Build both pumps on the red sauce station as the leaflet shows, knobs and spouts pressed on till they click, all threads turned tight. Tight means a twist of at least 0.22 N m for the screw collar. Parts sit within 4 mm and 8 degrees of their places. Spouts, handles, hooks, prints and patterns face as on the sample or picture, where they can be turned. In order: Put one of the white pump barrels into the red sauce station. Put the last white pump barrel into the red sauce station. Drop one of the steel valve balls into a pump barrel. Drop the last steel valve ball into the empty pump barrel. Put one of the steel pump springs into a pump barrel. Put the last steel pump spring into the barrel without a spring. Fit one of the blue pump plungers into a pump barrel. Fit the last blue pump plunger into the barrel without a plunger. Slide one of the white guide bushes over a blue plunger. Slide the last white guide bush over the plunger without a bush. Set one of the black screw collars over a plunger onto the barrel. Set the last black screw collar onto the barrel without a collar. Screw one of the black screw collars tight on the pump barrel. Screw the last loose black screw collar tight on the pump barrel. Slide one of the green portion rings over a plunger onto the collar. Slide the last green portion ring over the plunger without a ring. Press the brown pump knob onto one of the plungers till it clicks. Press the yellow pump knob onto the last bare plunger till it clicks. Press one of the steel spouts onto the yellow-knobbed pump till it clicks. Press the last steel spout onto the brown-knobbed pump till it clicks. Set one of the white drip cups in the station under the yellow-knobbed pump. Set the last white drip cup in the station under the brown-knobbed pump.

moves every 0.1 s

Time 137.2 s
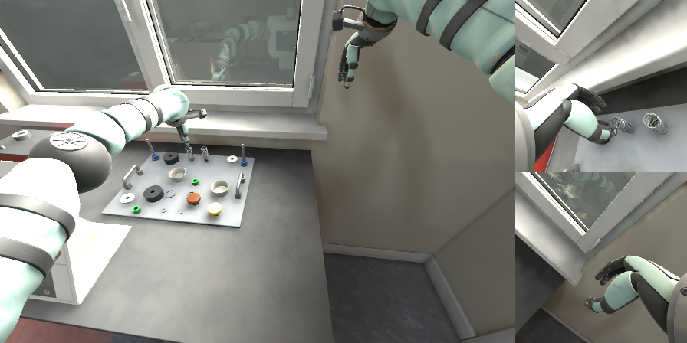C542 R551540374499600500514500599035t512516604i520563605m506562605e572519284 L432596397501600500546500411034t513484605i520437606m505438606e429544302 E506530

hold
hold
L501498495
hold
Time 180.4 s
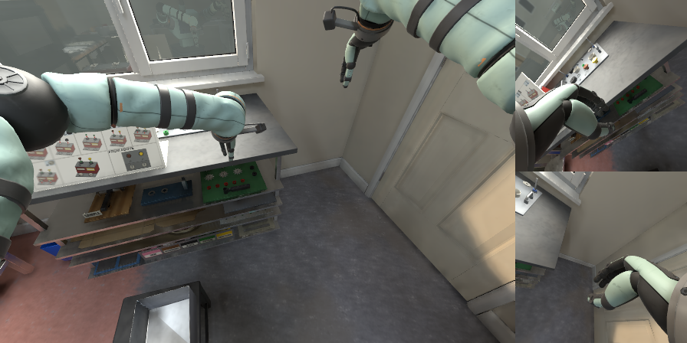C542 R551540373499600500529500596022t513522605i520556605m505557606e569520283 L474590366500600500541500409022t513478604i520444605m505444605e428521297 E506530

B507490506
hold
B503500500
B508500499
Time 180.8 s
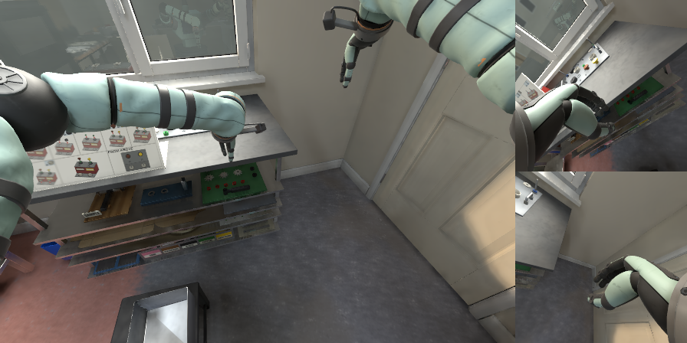C542 R551540373499600501529500596022t513522605i520556605m505557606e570520285 L474590366501600500541500409022t513478604i520444605m505444605e429521298 E506530

B514499498
B520499497
B525499496
B530498495
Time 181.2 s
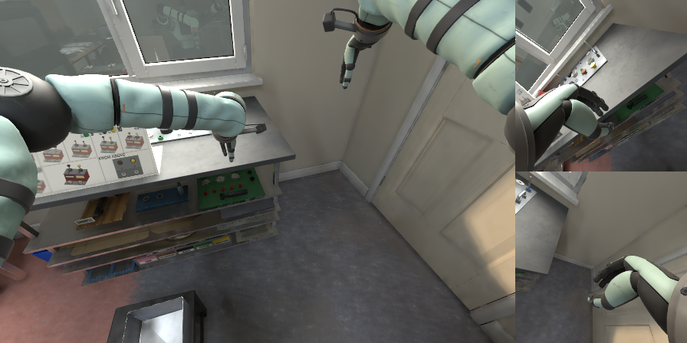C542 R551540374499600500529500596022t513522605i520556605m505557606e569521284 L475590367501600500541500409022t513478604i520444605m505444605e429522296 E506530

B535497494
B539497494
B543497493
B547497492
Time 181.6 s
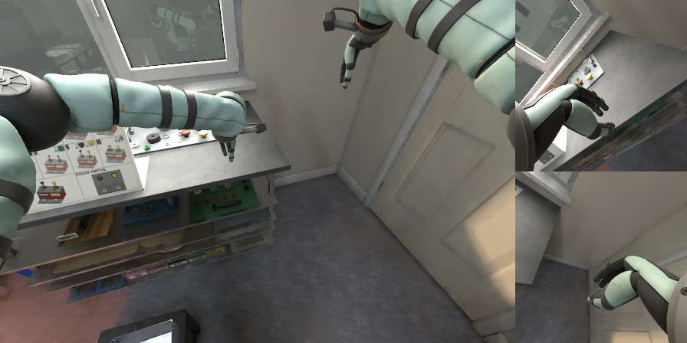C542 R551540374499600501529500596022t513522605i520556605m505557606e570521285 L475590367501600500541500409022t513478604i520444605m505444605e430522298 E506530

B550497492
B553497492
B556496491
B558496491
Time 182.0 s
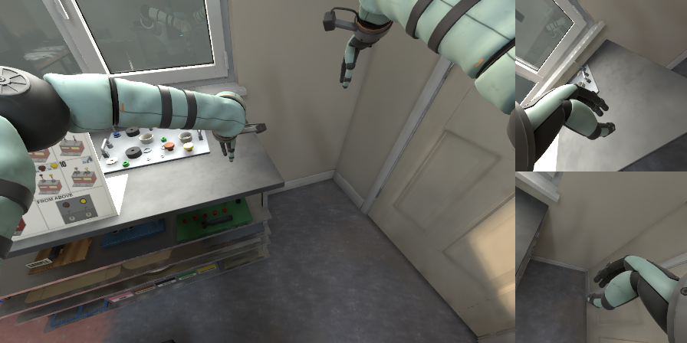C542 R551540374499600501529500596022t513522605i520556605m505557606e570521282 L475590367501600500541500409022t513478604i520444605m505444605e429522295 E506530

B560496490
B561496490
B561495490
B561495490
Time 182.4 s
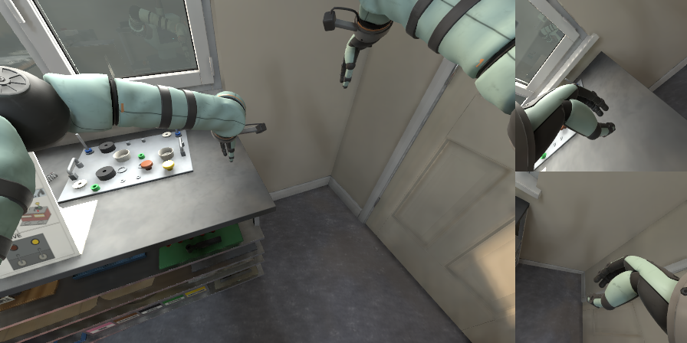C542 R551540374499600500529500596022t513522605i520556605m505557606e570520284 L475590366501600500541500409022t513478604i520444605m505444605e430522297 E506530

B561496490
B560496491
B558496491
B556496491
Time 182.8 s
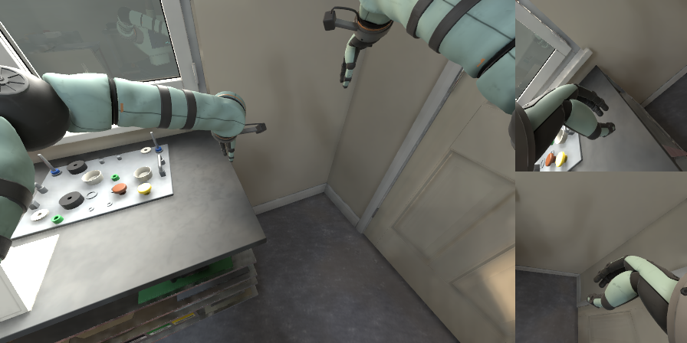C542 R551540374499600500529500596022t513522605i520556605m505557606e570520284 L475590366501600500541500409022t513478604i520444605m505444605e429521297 E506530

B554496491
B551497492
B548497493
B544497493
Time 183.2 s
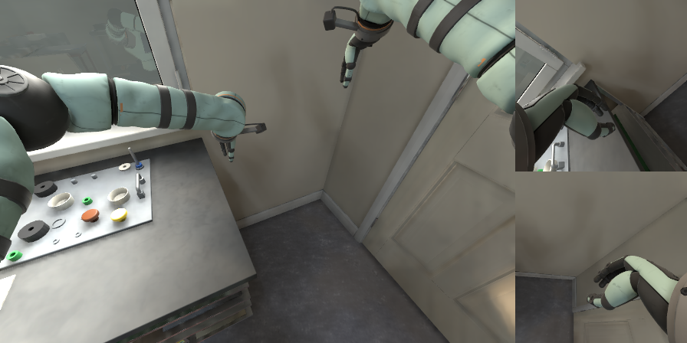C542 R551540373499600500529500596022t513522605i520556605m505557606e570520284 L475590366501600500541500409022t513478604i520444605m505444605e429521297 E506530

B540497493
B535498494
B530498495
B525498496
